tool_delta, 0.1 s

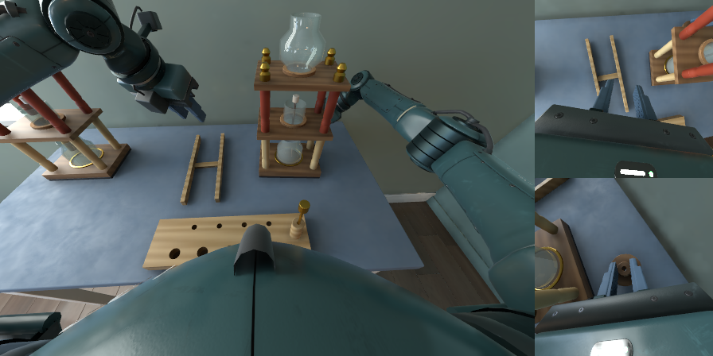R 151 386 583, -62 76 18, 27 0 96, 22. L -169 212 364, 15 86 48, 95 0 -30, 36. Base. Head -3 50. Camera 432, 0 77 64, 100 0 0

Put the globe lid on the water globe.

R518499477500500500496 L500500500
